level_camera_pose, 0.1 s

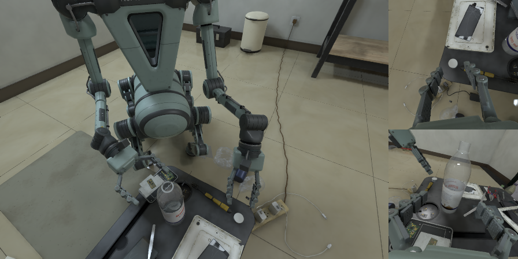R -134 520 256, 77 31 -57, -59 0 -81, 116. L 139 553 232, -10 83 -55, -98 0 17, 56. Camera 892, -1 72 70, 100 2 0
R467630314577531443441500419116 L535638308490583445402500517056

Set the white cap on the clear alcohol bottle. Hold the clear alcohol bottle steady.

R467630314576531443440500420096 L535638308490583445402500517050
